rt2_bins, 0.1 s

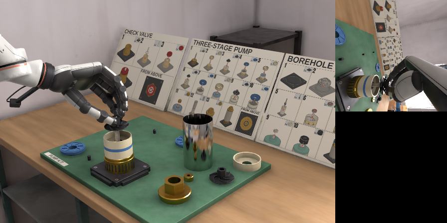R 561 133 186, 38 -59 -71, 92 34 21, 12, tips 21 49 177, 29 85 179, 6 79 177, -18 77 173, -39 80 155. Base. Camera -61 -712 594, 65 67 -36, 71 -71 -4

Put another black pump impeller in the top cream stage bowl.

0 128 128 128 128 128 128 255 128 129 128 129 127 128 128 128 128 128 128 128 128 128 128 128 128 128
